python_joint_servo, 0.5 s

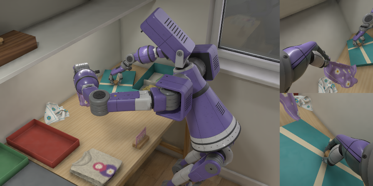R joints 101 40 -98 52 107 -32 -21, 671 -280 40, 0 4 -100, 92 40 2, 16, tips 16 34 123, 21 62 124, 5 68 124, -12 62 122. L joints 115 41 -85 84 88 -37 0, 662 80 275, 25 -23 -94, -69 64 -34, 0, tips 14 -49 122, 23 -57 127, 4 -42 123, -13 -47 122. Torso joints 426. Base. Camera -444 1368 1281, 41 -73 -55, -87 -49 0
right.servo_j([1.765, 0.702, -1.715, 0.910, 1.876, -0.563, -0.368])
right.gripper.move(0.016)
right.move_thumb(0.016, 0.034, 0.123)
right.move_index(0.021, 0.062, 0.124)
right.move_middle(0.005, 0.068, 0.124)
right.move_ring(-0.012, 0.062, 0.122)
left.servo_j([2.004, 0.714, -1.481, 1.461, 1.540, -0.648, 0.000])
left.gripper.move(0.000)
left.move_thumb(0.014, -0.049, 0.122)
left.move_index(0.023, -0.057, 0.127)
left.move_middle(0.004, -0.042, 0.123)
left.move_ring(-0.013, -0.047, 0.122)
torso.move(0.426)
base.move(0.000, 0.000, 0.000)

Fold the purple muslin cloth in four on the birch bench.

right.servo_j([1.752, 0.703, -1.712, 0.908, 1.879, -0.549, -0.376])
right.gripper.move(0.001)
right.move_thumb(0.018, 0.056, 0.115)
right.move_index(0.020, 0.047, 0.119)
right.move_middle(0.005, 0.056, 0.119)
left.servo_j([2.010, 0.713, -1.475, 1.458, 1.548, -0.659, -0.003])
left.move_thumb(0.019, -0.075, 0.108)
left.move_index(0.019, -0.031, 0.116)
left.move_middle(0.005, -0.037, 0.120)
